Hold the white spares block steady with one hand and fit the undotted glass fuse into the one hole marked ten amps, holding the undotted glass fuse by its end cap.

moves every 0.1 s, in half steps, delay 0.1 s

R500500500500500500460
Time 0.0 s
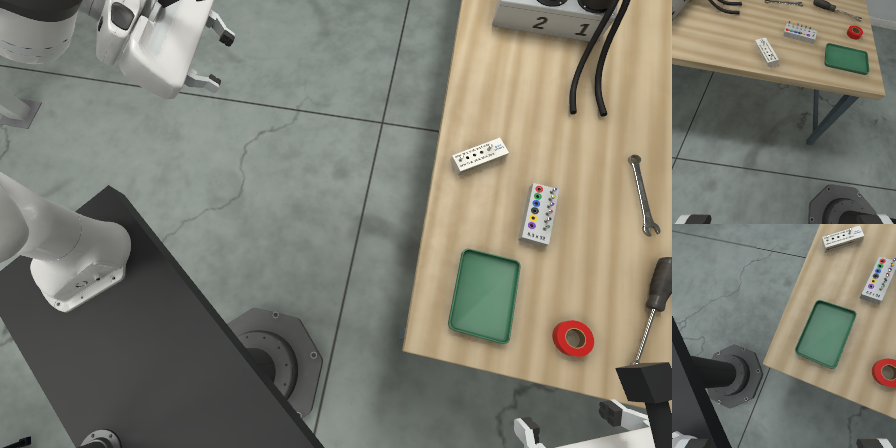C572 R548612233477583550597518515080e447544175 L449615351568571484490488401080e333545280

R500502506500500500460 L506502500
R502506516500498500460 L514506499500502500500
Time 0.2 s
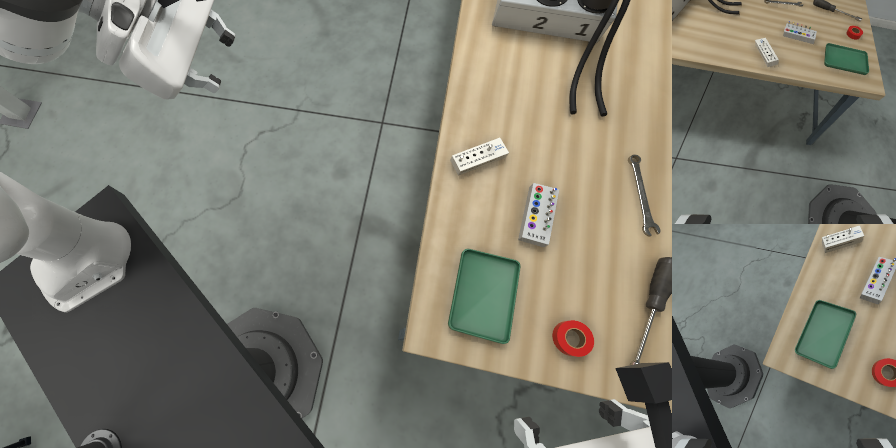C572 R548612233477583550597518515079e447544175 L449615351568571484490488401080e333545280

R508512536501494497460 L533512496503504501500
R514518557501492497460 L552518495503506501500
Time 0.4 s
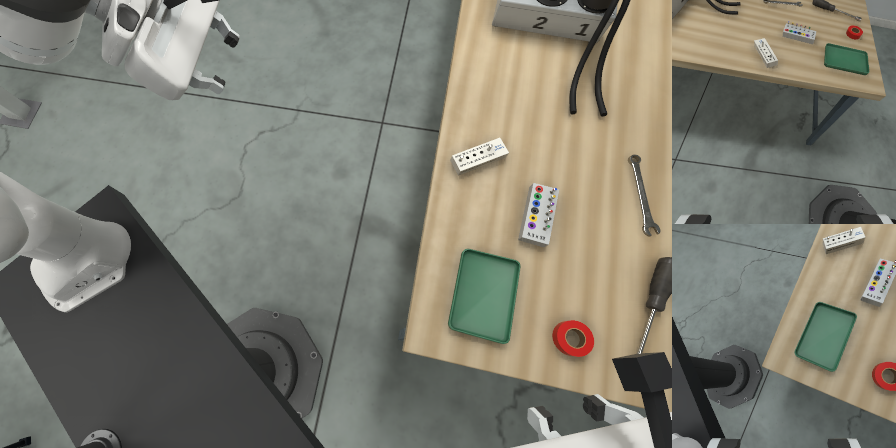C572 R548613236476583550597518516037e448544175 L451616350568572484489488401080e335545281

R517528575501490497471 L571528494503506501500
R520536589503490497500 L581536494503508501500
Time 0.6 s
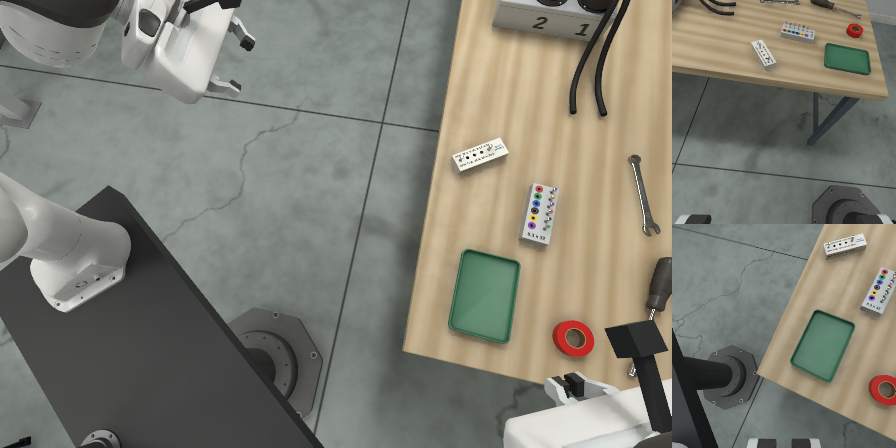C572 R550615243475584549597517520000e452543176 L458619350567572483486489402080e339543285

R519540593503488497500 L584538491503510501500
R520542595503488497500 L585542492504508500500
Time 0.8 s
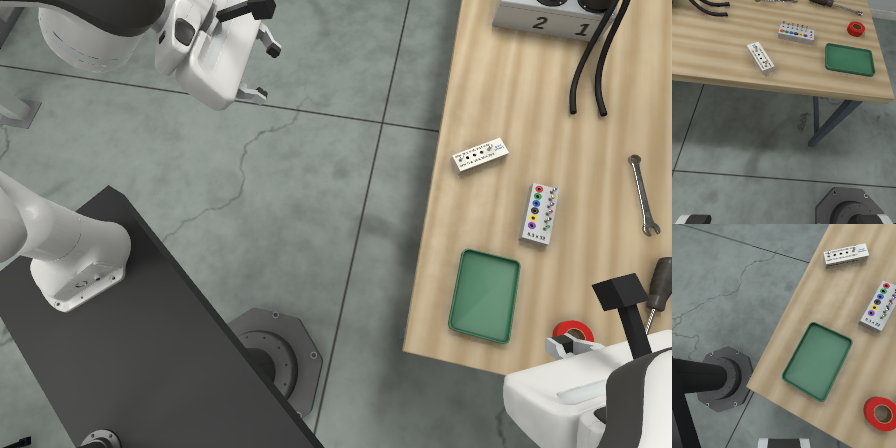C572 R552619253474583549596516524000e460542178 L467623349566573481483490402080e346542292

R520544595503488497500 L586544494504508499500
R519544593505488496500 L586546494504510499500
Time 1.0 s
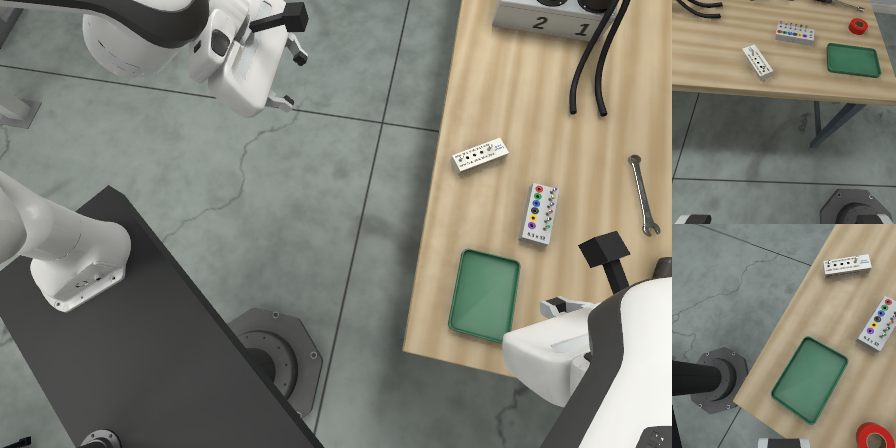C572 R554624264472583548595515529000e469542180 L477628348564574480480491402080e354542300

R519546593504490494500 L584548495504510499500
R519548591504490494500 L581548494502508499500
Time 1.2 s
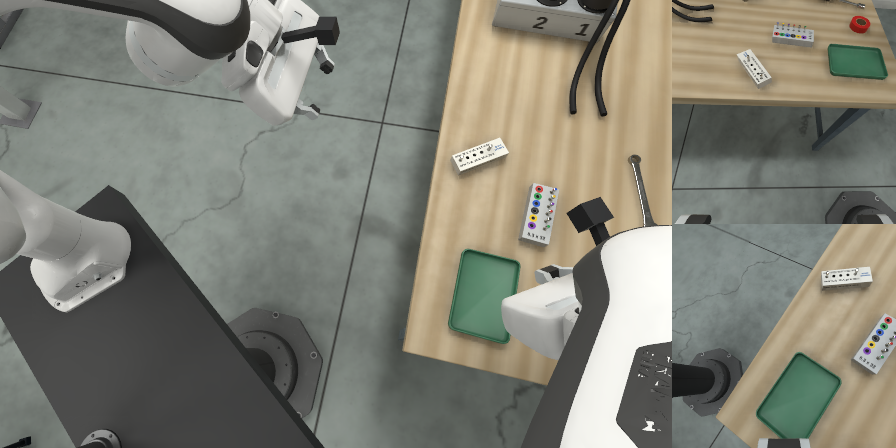C572 R557629274471583547593513534000e479543182 L487633348564574478476493403080e362543307

R519550591503488497500 L581548494502508499500
R521550591503488497500 L581550494504508500500
